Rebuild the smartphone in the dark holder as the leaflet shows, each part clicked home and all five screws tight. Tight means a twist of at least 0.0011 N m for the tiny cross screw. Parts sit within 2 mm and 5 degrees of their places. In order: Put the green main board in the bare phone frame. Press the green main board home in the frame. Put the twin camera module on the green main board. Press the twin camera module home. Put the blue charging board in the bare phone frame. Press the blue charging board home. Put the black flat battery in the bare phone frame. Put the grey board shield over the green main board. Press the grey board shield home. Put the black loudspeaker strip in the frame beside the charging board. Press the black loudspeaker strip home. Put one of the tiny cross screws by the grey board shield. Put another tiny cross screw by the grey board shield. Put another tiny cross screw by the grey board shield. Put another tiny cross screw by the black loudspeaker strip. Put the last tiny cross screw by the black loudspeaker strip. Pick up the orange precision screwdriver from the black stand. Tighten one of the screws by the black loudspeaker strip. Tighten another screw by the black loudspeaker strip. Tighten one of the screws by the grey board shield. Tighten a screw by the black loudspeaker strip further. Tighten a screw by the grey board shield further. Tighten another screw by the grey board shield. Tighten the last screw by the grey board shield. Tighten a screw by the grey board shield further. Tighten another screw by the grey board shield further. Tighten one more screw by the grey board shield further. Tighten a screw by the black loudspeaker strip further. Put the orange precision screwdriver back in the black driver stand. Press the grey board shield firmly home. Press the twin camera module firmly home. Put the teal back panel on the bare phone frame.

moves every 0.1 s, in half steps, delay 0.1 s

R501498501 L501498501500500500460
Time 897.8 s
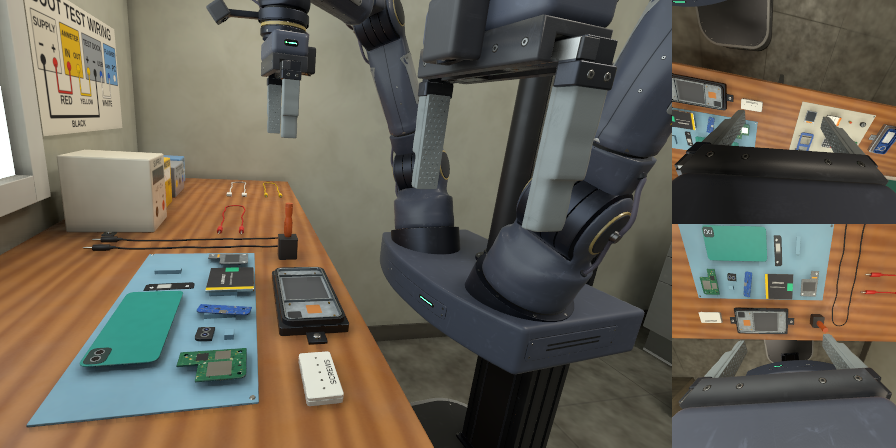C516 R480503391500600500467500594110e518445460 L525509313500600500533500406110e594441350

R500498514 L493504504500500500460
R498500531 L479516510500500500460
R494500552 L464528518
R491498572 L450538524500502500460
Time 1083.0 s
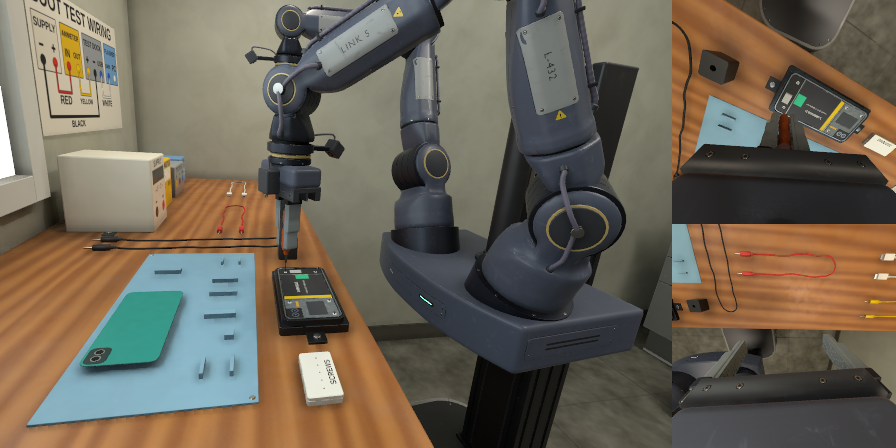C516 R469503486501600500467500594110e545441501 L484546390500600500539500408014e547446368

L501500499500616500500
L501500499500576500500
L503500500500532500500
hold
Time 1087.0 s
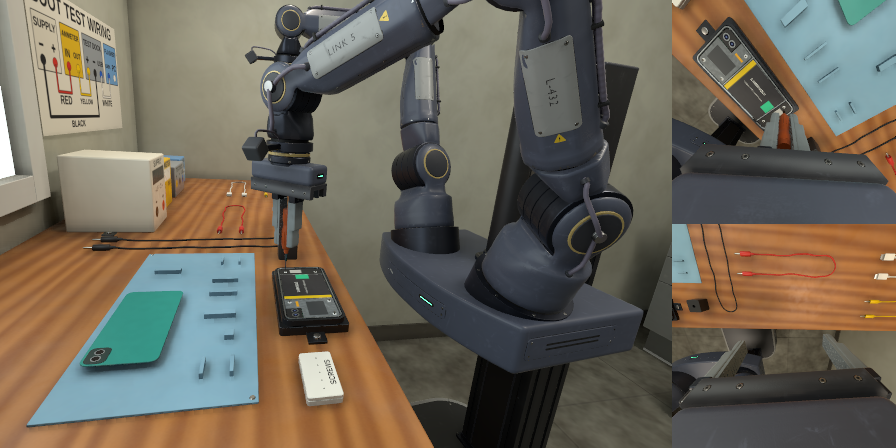C516 R469503486501600500467500594110e545441501 L483546390500600500404500527014e543452353

L501498499500372500500
L501498499500372500500
L503498500500374500500
L503498500501374501500
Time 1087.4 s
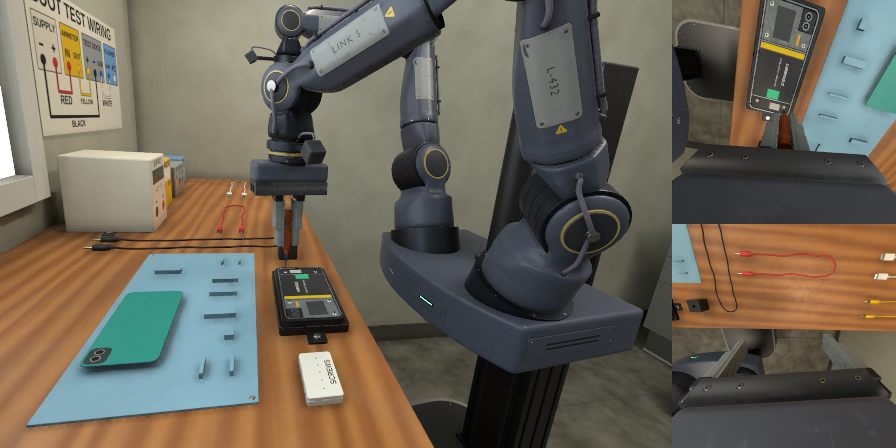C516 R469503486501600500467500594110e545441501 L483546390500600500418500442014e545449359

L503498500500372500500
L503500500500374500500
L503500500500376500500
L503500500500374500500
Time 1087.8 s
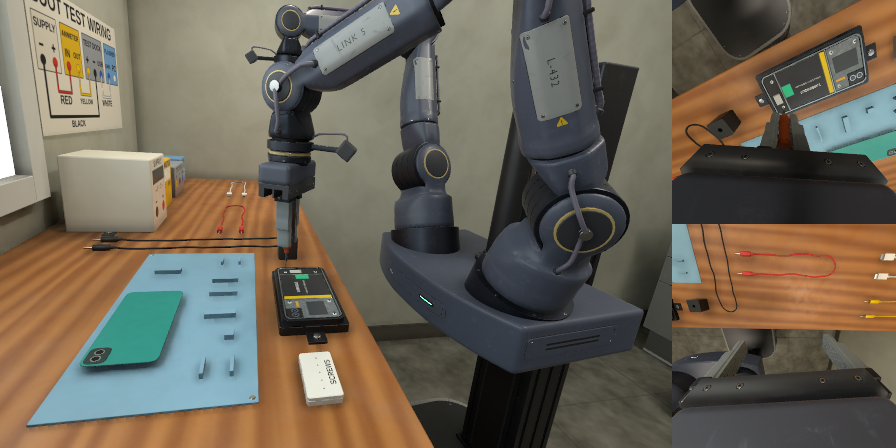C516 R469503486501600500467500594110e545441501 L484546390500600500495500400014e547447366

L503498500500376500500
L501498499501374501500
L501498499501372501500
L503498500500374500500
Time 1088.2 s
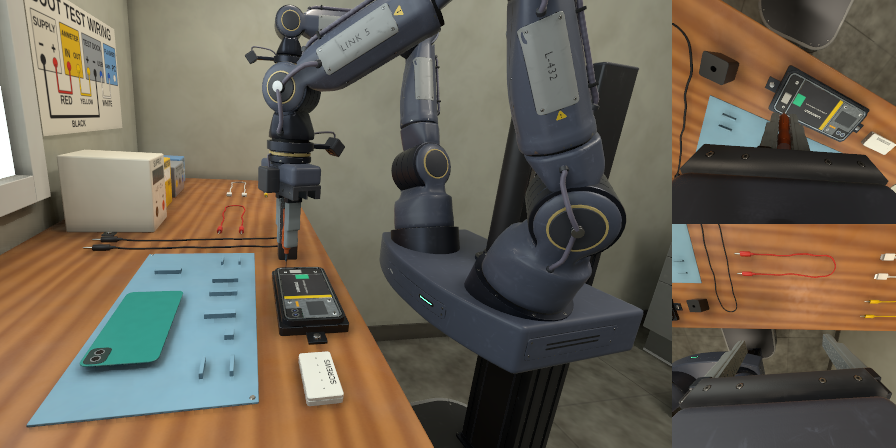C516 R469503486501600500467500594110e545441501 L484546390500600500574500433014e548445373

L501498501500372500500
L501498501500374500500
L501500499500376500500
L501500499500372500500
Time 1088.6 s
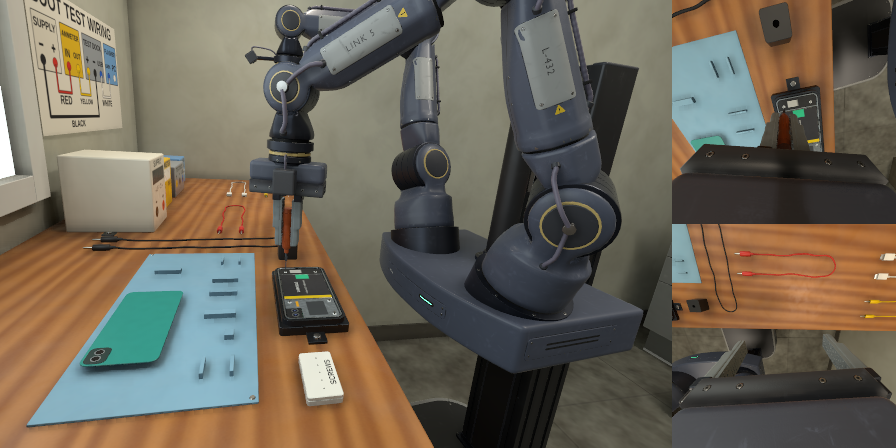C516 R469503486501600500467500594110e545441501 L483545390500600500599500516014e549444382

L501500499500376500500
L501500499500374500500
L501500499499382501500
L503500500499422501500
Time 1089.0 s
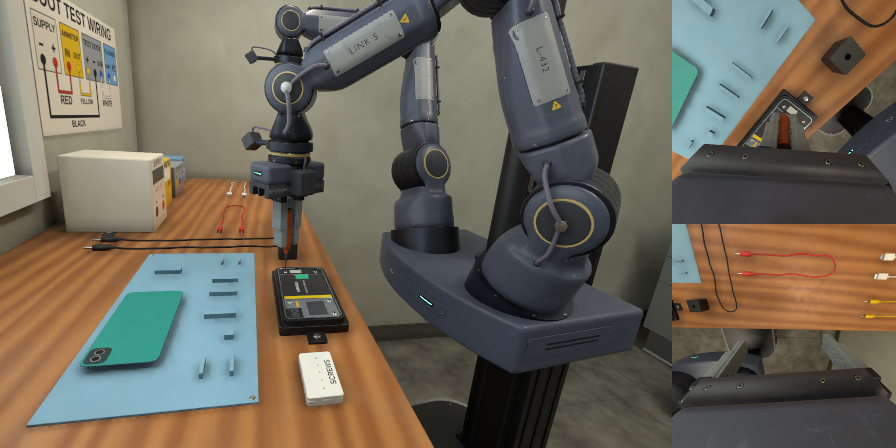C516 R469503486501600500467500594110e545441501 L483546390500600500549500587014e550445391

L503498500500470500500
hold
hold
L503502497
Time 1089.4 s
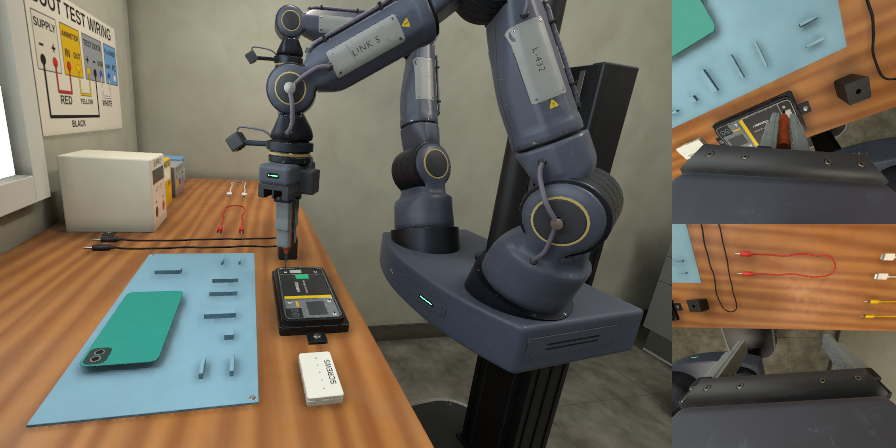C516 R469503486501600500467500594110e545441501 L483546390500600500528500596014e550445393

L503502497500508500500
L504502499500550500500
L503500500500596500500
L503500500500620500500
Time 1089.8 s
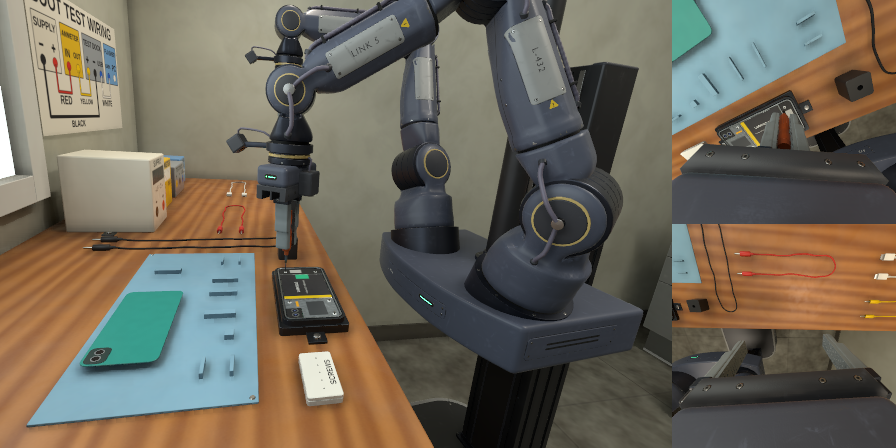C516 R469503486501600500467500594110e545441501 L483546390500600500549500587014e549445389

L501500499500622500500
L503500500500624500500
L503500500500626500500
L504500499500626500500
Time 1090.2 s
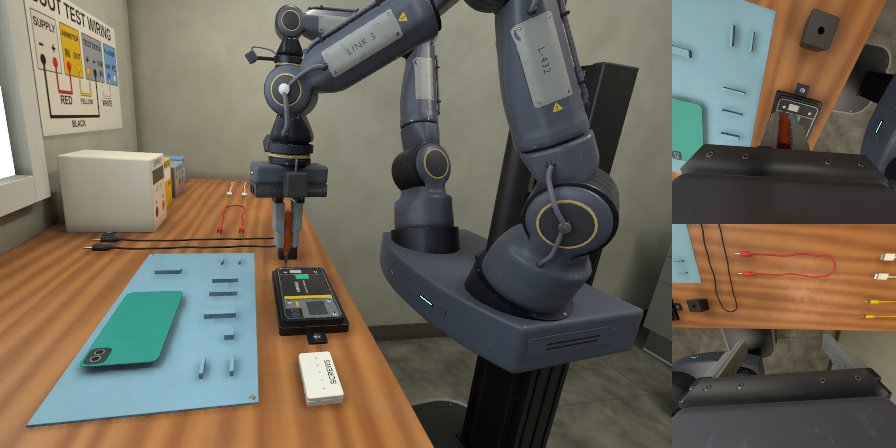C516 R469503486501600500467500594110e545441501 L483546390500600500598500518014e549445380

L503500497501628499500
L501500499501626499500
L501500499500626500500
L503500500500626500500
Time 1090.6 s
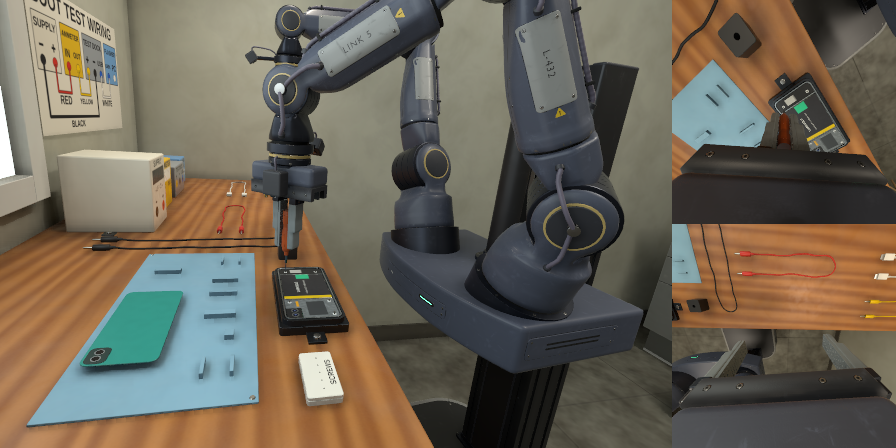C516 R469503486501600500467500594110e545441501 L483546390500600500575500434014e547446371

L503500500500624500500
L501500499500626500500
L501500499500624500500
L503500500500626500500
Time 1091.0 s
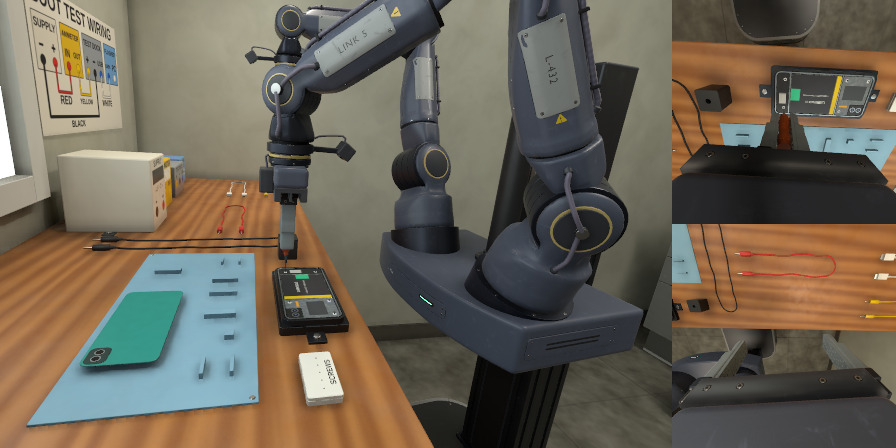C516 R469503486501600500467500594110e545441501 L483546390500600500496500400014e546447364

L503500500500626500500
L503500500500626500500
L501500499500626500500
L501500499500626500500
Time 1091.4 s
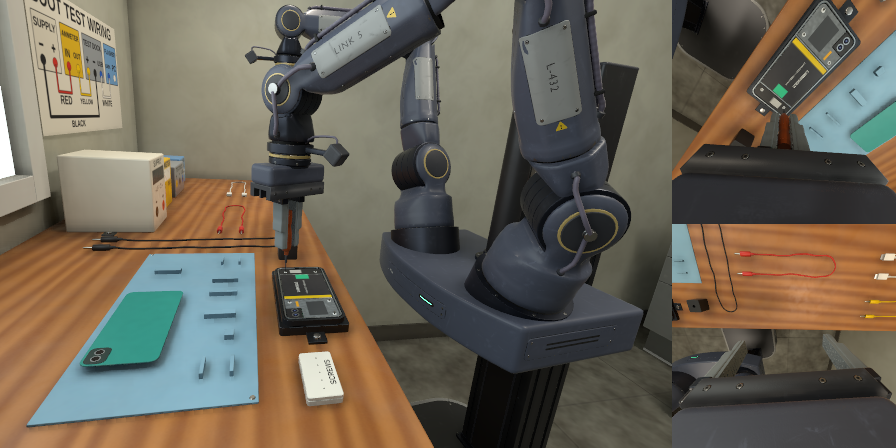C516 R469503486501600500467500594110e545441501 L483546390500600500420500441014e544450357

L501500499500624500500
L503500500500624500500
L503500500500628500500
L503500500500624500500
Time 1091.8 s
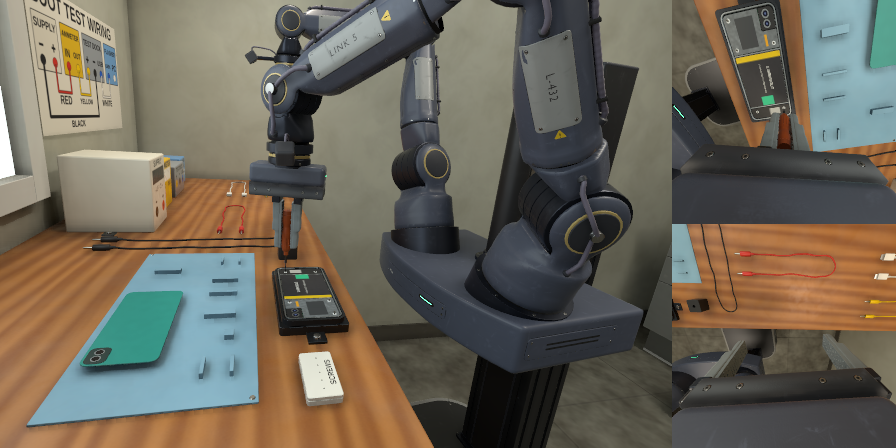C516 R469503486501600500467500594110e545441501 L483546390500600500403500525014e542453351

L503500500500628500500
L503500500500626500500
L501500499500628500500
L501500499500624500500
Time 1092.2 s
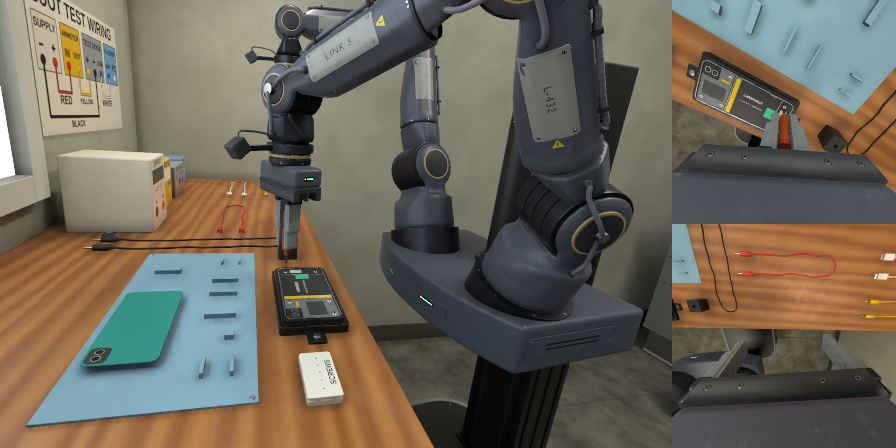C516 R469503486501600500467500594110e545441501 L484546390500600500459500591014e540457345

L500500500500618500500
L501500501500576500500
L501500501501534501500
L503500500
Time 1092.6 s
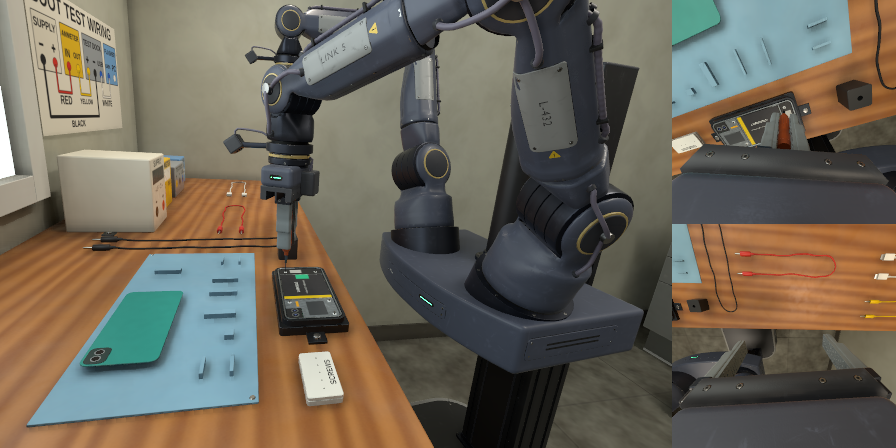C516 R469503486501600500467500594110e545441501 L483546390500600500524500597014e539460342

hold
hold
L503496500
L503494500500492500500
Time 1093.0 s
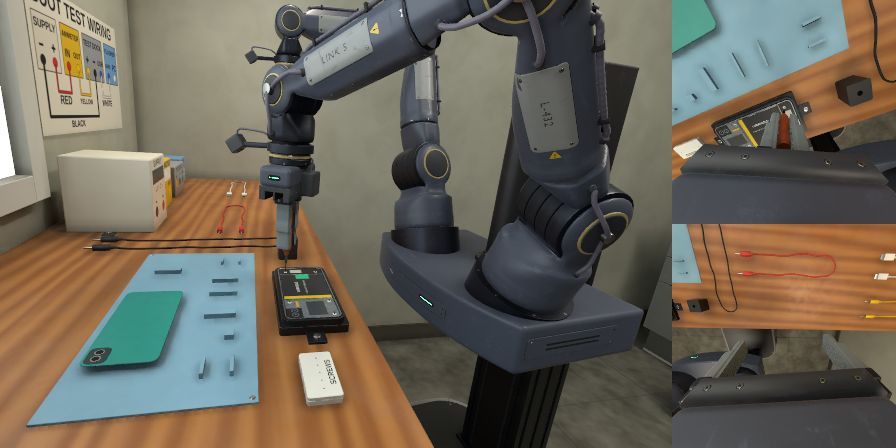C516 R469503486501600500467500594110e545441501 L483546390500600500525500597014e539460342

L501494499500450500500
L501496499500404500500
L503498500500380500500
L503498500500376500500
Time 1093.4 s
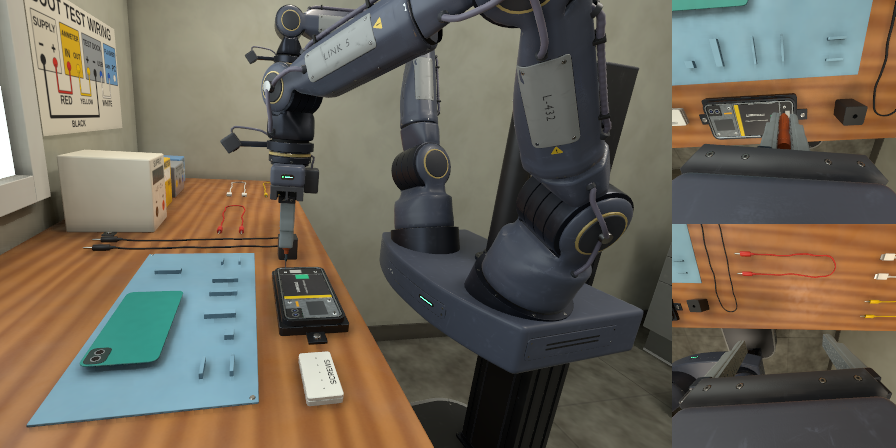C516 R469503486501600500467500594110e545441501 L484546390500600500471500596014e541457345

L501498499500376500500
L501498499500374500500
L501498499500374500500
L501498499500374500500
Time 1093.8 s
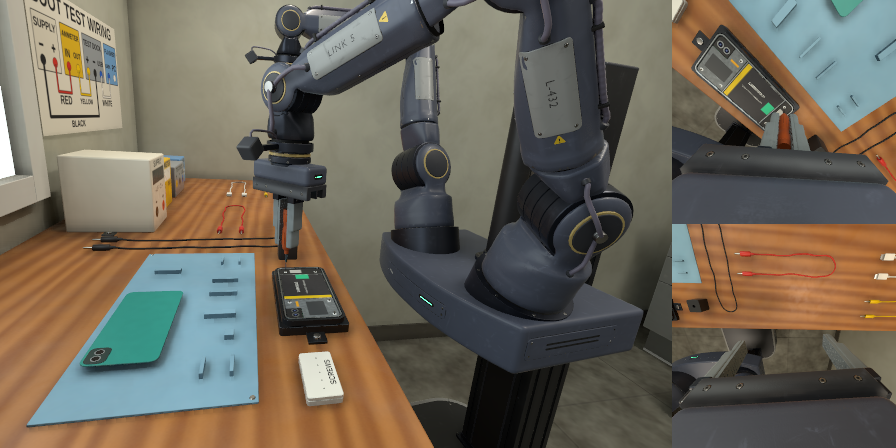C516 R469503486501600500467500594110e545441501 L483546390500600500407500538014e543453351

L503498500500374500500
L503498500500374500500
L503498500500374500500
L503498500500374500500
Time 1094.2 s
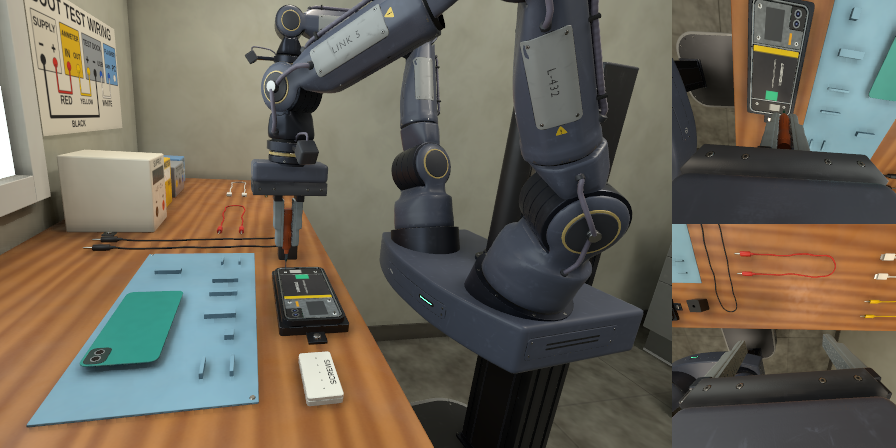C516 R469503486501600500467500594110e545441501 L484546389500600500412500452014e545450357

L503498500500372500500
L503498500500376500500
L501500499500374500500
L501500499500374500500
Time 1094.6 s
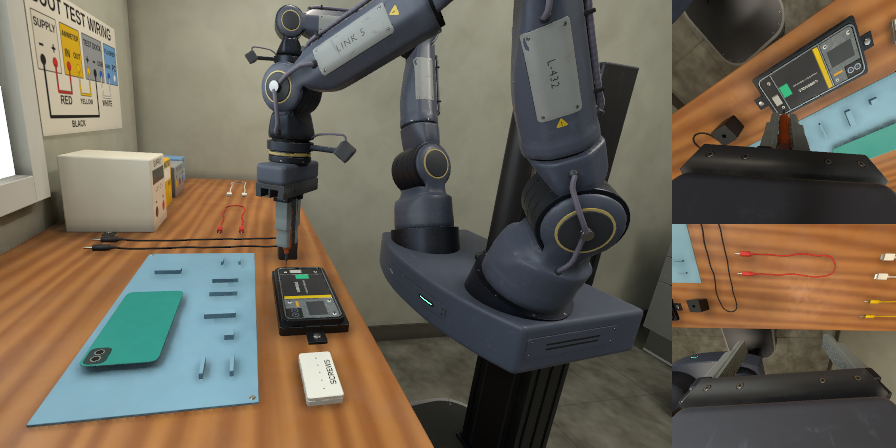C516 R469503486501600500467500594110e545441501 L484546390500600500484500401014e546447364

L503500500500376500500
L503498500500376500500
L503498500500372500500
L503498500499374501500
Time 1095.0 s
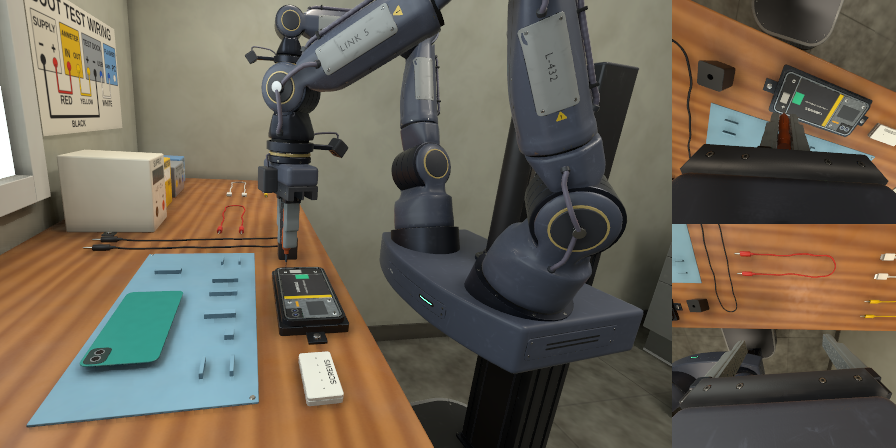C516 R469503486501600500467500594110e545441501 L484546390501600500566500425014e547446371

L503498500499372501500
L503498500501374501500
L501500499501374501500
L501500499500374500500
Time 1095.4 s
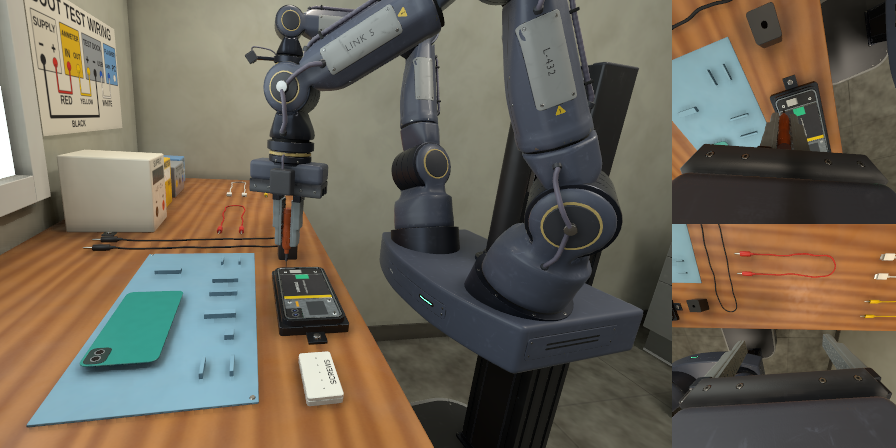C516 R469503486501600500467500594110e545441501 L484546390500600500600500505014e549444379

L500498500500374500500
L501498499500374500500
L501500499500372500500
L503500500500380500500
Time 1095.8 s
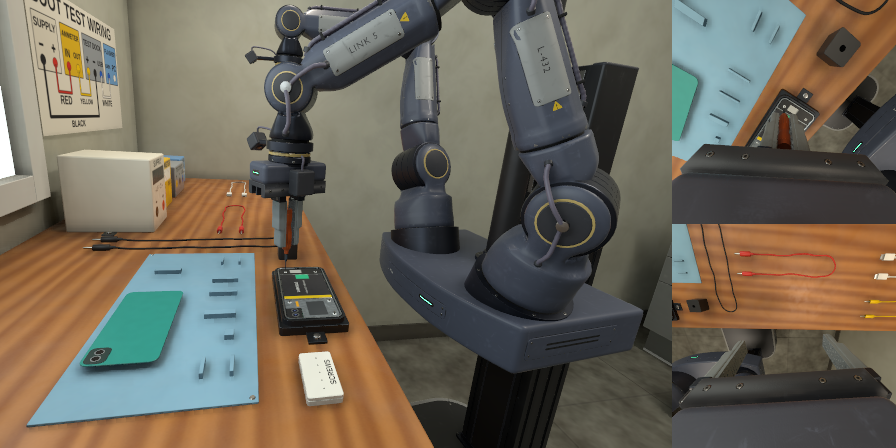C516 R469503486501600500467500594110e545441501 L483546390500600500558500581014e550445388

L503500500499424501500
hold
L501500499500496500500
L501498499
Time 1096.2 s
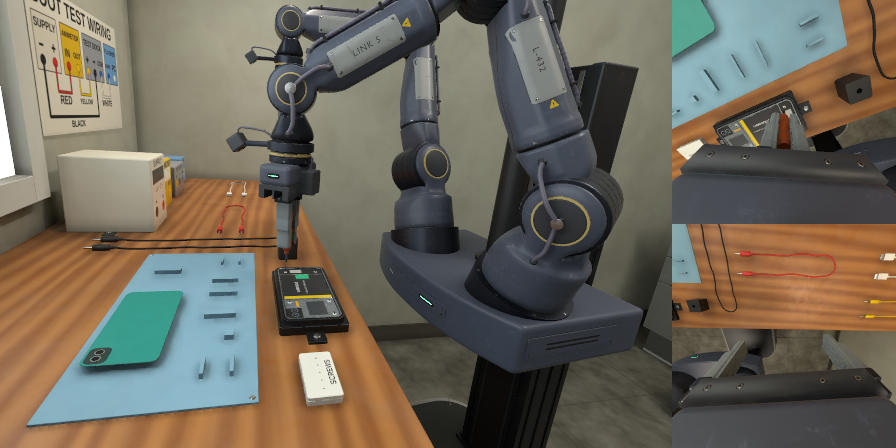C516 R469503486501600500467500594110e545441501 L483546390500600500528500596014e550445393

hold
hold
L503500500
L503502500500508500500
L503502500500548500500
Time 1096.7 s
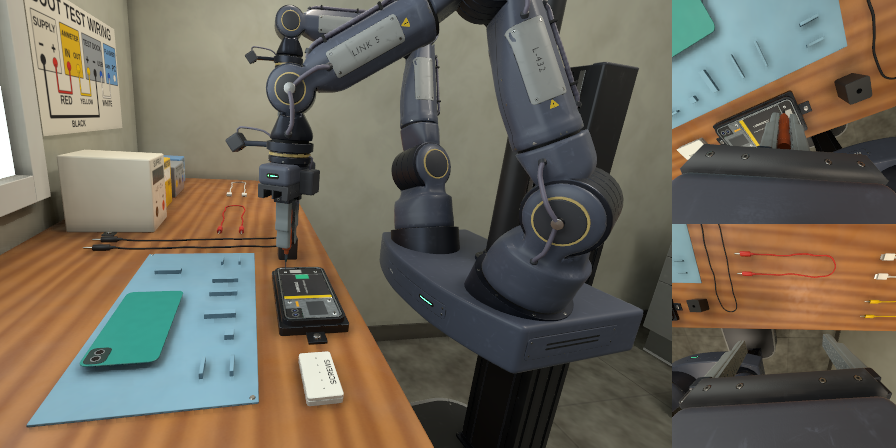C516 R469503486501600500467500594110e545441501 L483546390500600500530500595014e550445393

L503500500500594500500
L501500499500622500500
L501500499500626500500
L501498499500624500500
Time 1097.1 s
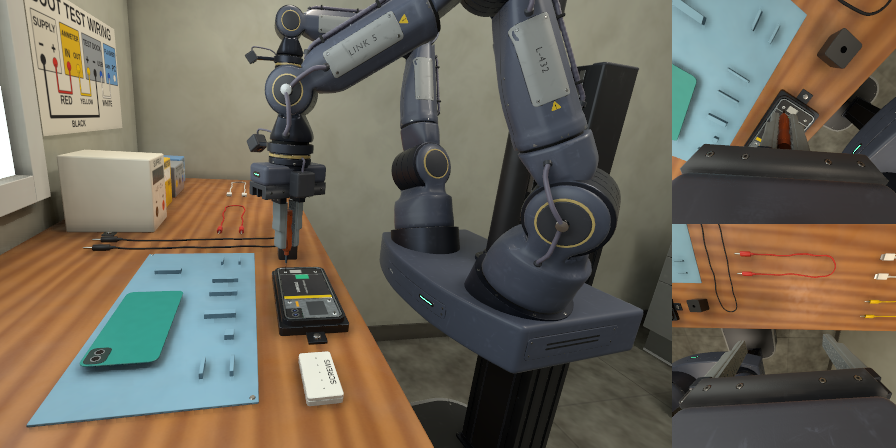C516 R469503486501600500467500594110e545441501 L483546390500600500587500549014e549445384

L504498499501624501500
L504500499500626500500
L503500500500626500500
L503500500500626500500
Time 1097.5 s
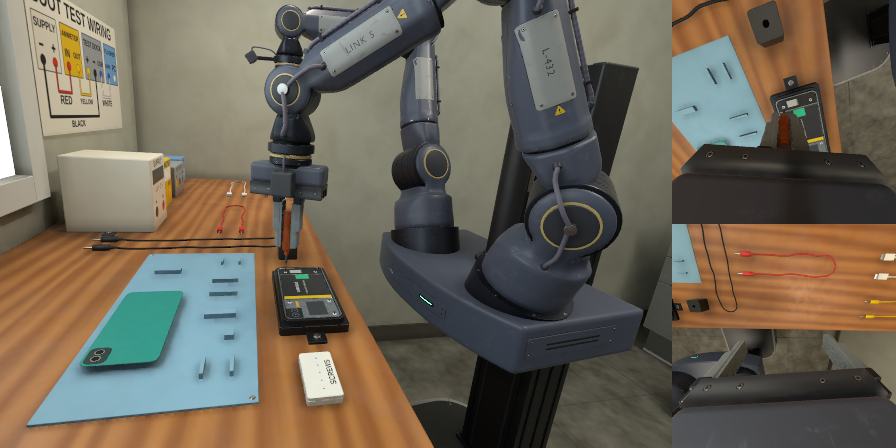C516 R469503486501600500467500594110e545441501 L484546390500600500593500464014e548445375

L501498499501628499500
L503498497500624500500
L501500499500626500500
L503500500500624500500
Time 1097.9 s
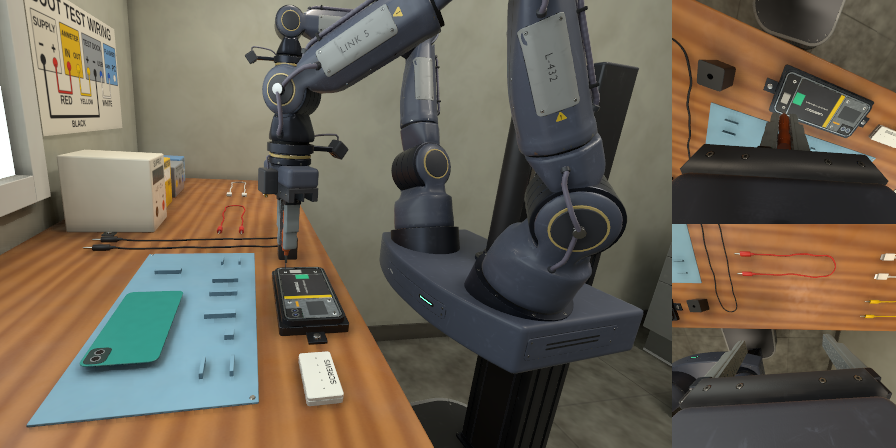C516 R469503486501600500467500594110e545441501 L484546390500600500529500404014e547446367

L503500500500624500500
L501498499500628500500
L501498499500628500500
L501500499500626500500
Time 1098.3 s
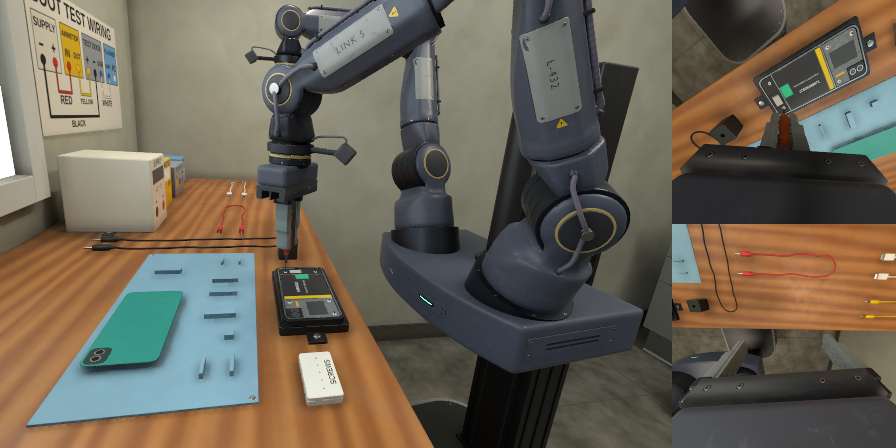C516 R469503486501600500467500594110e545441501 L484546390500600500444500417014e545449360

L501500501500626500500
L503498500500628500500
L503498500500626500500
L501500499501628501500
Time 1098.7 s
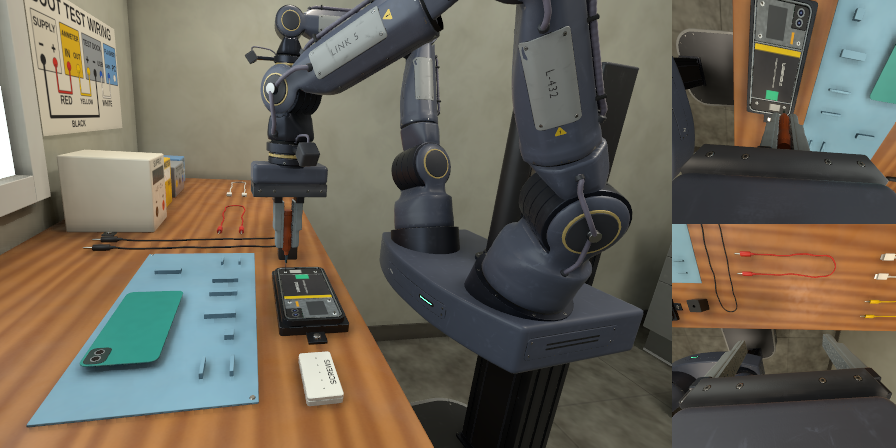C516 R469503486501600500467500594110e545441501 L484546390500600500400500492014e543451354

L503500500500626500500
L503500500500624500500
L501500501499624501500
L500498500501626501500
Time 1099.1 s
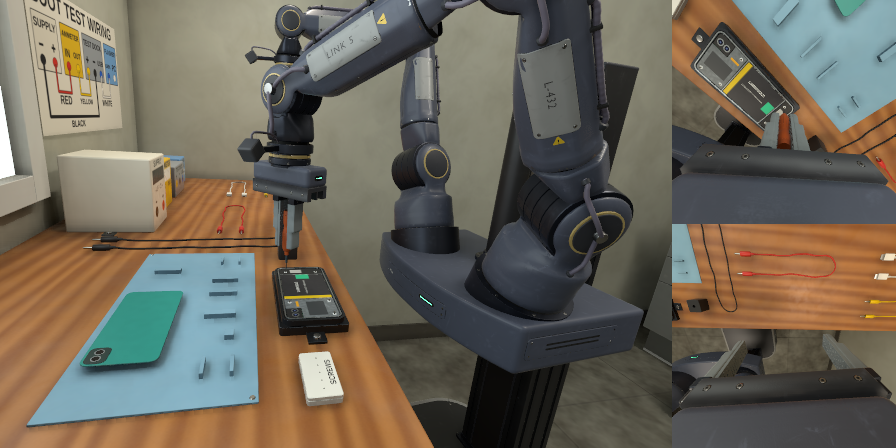C516 R469503486501600500467500594110e545441501 L484546390500600500430500572014e541455348

L503500500500628500500
L501500499500626500500
L503498500500618500500
L503498500500578500500
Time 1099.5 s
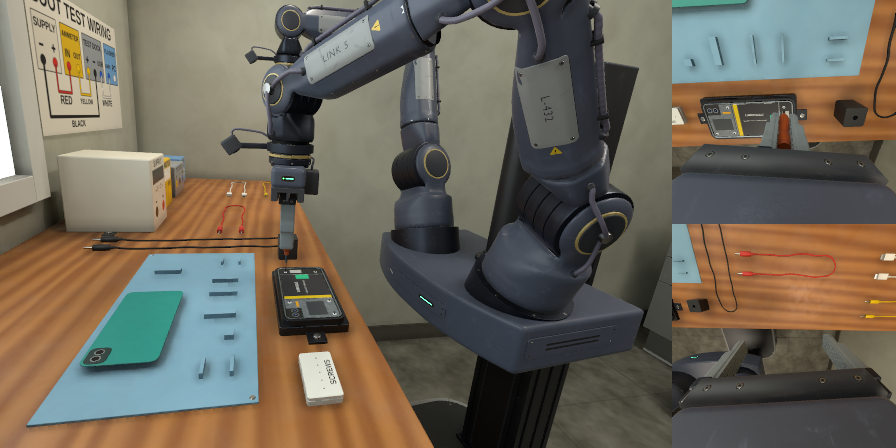C516 R469503486501600500467500594110e545441501 L483546390500600500511500599014e539460343

L501498501500532500500
hold
hold
L501496499501500501500
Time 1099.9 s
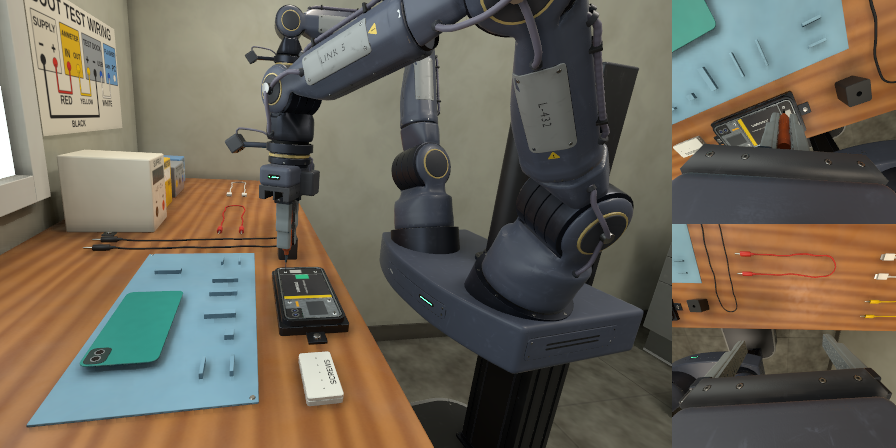C516 R469503486501600500467500594110e545441501 L483546390500600500525500597014e539460342

L503492497501492501500
L503492497500452500500
L503496500500406500500
L501498501500380500500
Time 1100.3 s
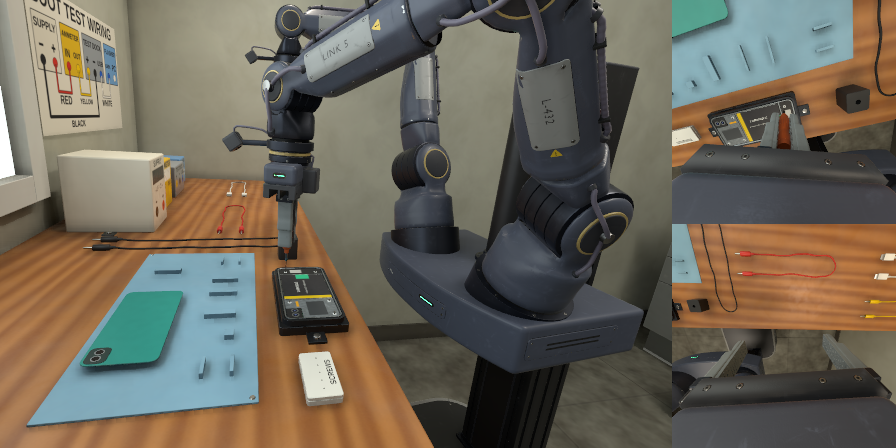C516 R469503486501600500467500594110e545441501 L483545390500600500493500600014e540458344

L503500500500372500500
L501498499500374500500
L501498499500374500500
L501498499500376500500
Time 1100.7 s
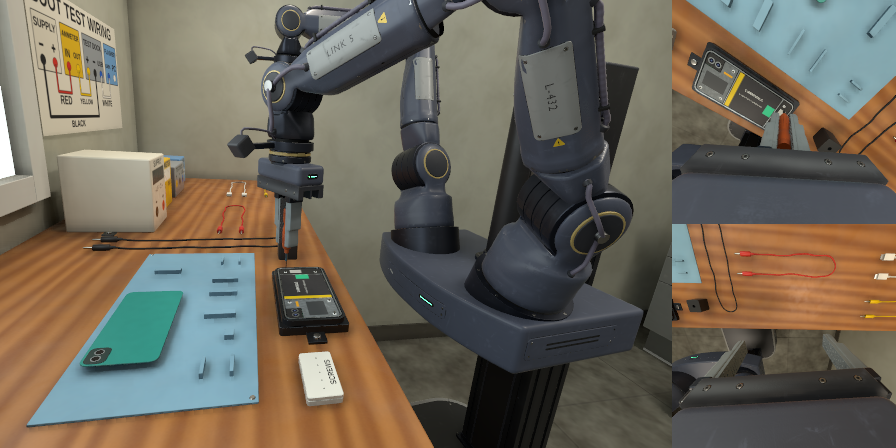C516 R469503486501600500467500594110e545441501 L483545390500600500418500557014e542454350

L501498499500374500500
L503498500500374500500
L503498500500374500500
L503498500500374500500
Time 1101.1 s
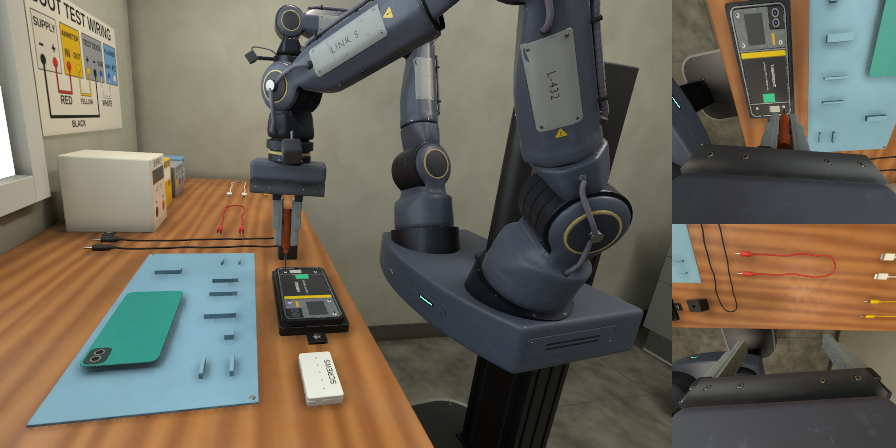C516 R469503486501600500467500594110e545441501 L483545390500600500404500471014e544450356

L503498500500376500500
L503498500500372500500
L504500499500372500500
L503500500500374500500
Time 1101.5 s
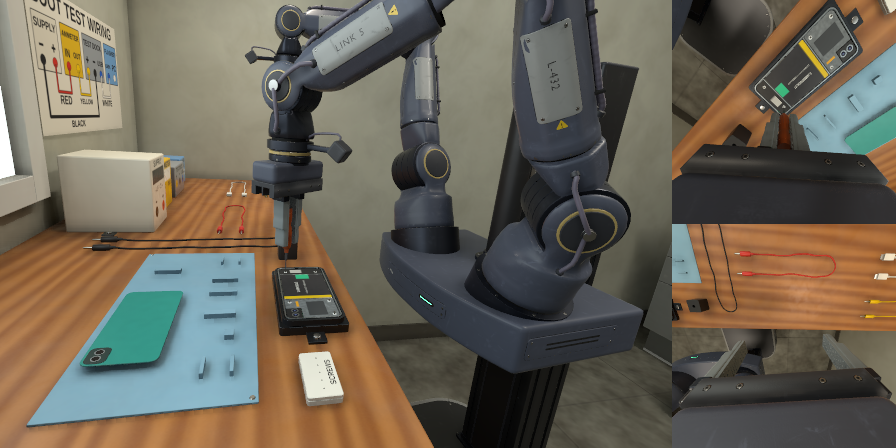C516 R469503486501600500467500594110e545441501 L484545390500600500463500407014e546448362

L503498500500376500500
L501498499500372500500
L501498499500372500500
L503500500500376500500
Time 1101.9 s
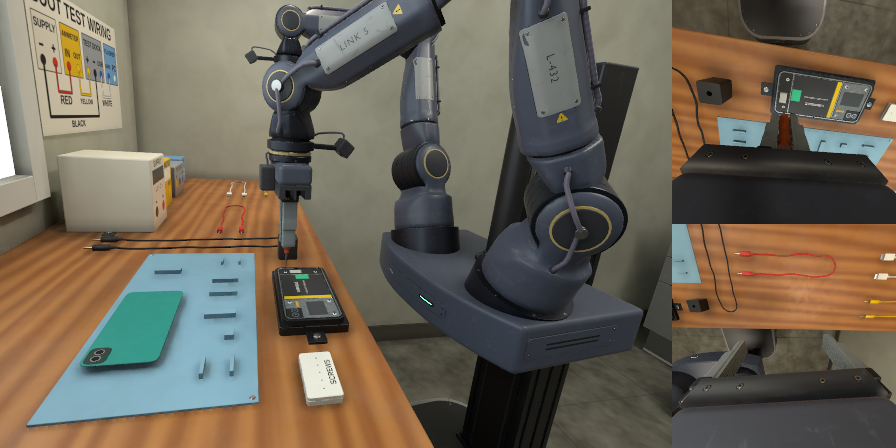C516 R469503486501600500467500594110e545441501 L484545390500600500548500412014e547446369

L503498500500374500500
L503498500501374501500
L500498500500374503500
L501500499500374500500
